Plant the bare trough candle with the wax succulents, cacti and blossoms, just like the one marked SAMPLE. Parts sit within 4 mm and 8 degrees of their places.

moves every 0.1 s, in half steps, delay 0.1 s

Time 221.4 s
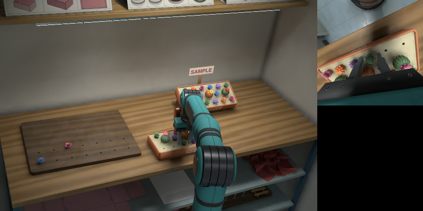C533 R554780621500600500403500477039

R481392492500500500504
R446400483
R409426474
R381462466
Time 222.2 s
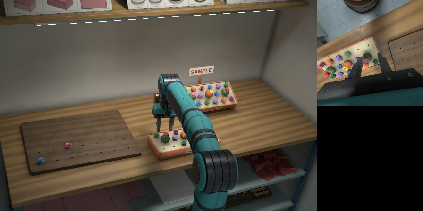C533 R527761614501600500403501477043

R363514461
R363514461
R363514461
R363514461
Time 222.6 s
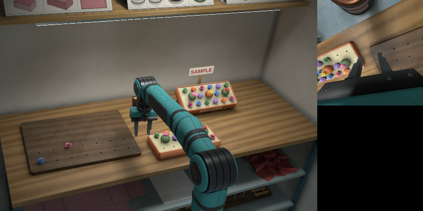C533 R503764607501600500403501477043

R363514461
R363514461
R363514461
R363514461
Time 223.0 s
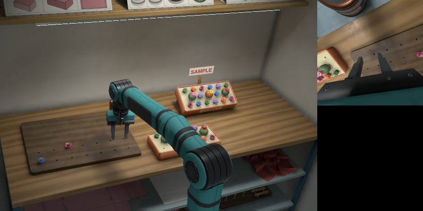C533 R479766601501600500403501477043

R363514461
R363514461
R363514461
R363514461
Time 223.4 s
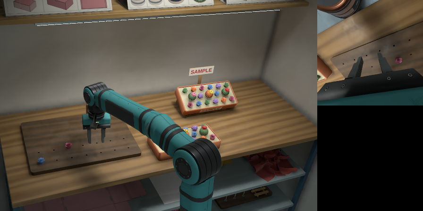C533 R455769594501600500403501477043

R365514462
R365514462
R365514462
R365514462
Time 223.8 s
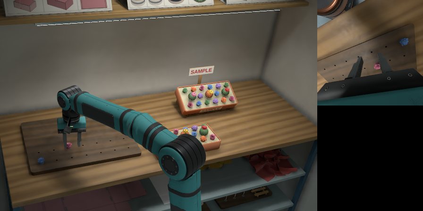C533 R431771588501600500403501477043

R367514462
R381520466
R402528473
R439534481
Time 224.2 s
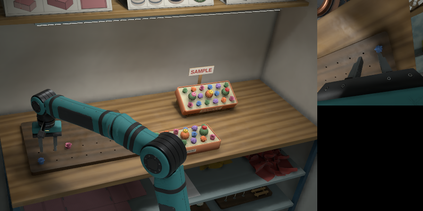C533 R409775582501600500403501477043

R471536491
R493526496
hold
hold
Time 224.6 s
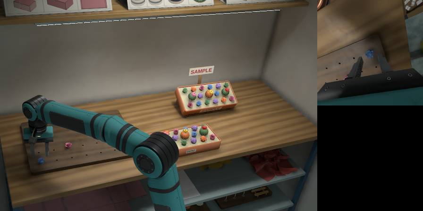C533 R403781580501600500403500477043

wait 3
R504496499
R506496499
hold
hold
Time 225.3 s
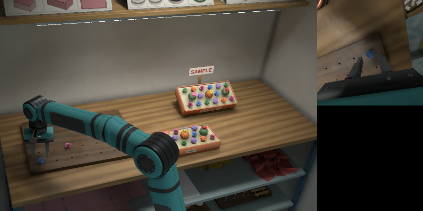C533 R403781580500600500403500477043

R502496499
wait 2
R500508498
R500518498
R500530498
R502532499502500500497
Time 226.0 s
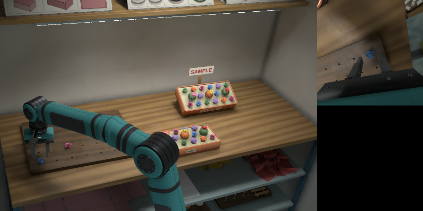C533 R403782580500600500403500477043

R502528499
R502520499500500500497
R502510499
R502504499500500502497
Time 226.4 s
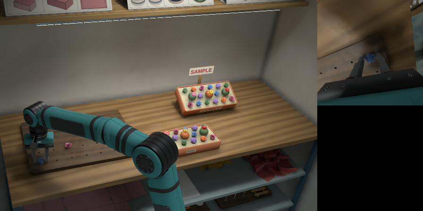C533 R403788580500600500403500477038

hold
R502496499500500500497
R502496499500500500500
R502498499500500500497
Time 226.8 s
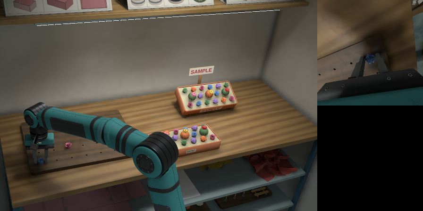C533 R403789580500600500403500477032

hold
R502496499500500500497
hold
hold
R502476499
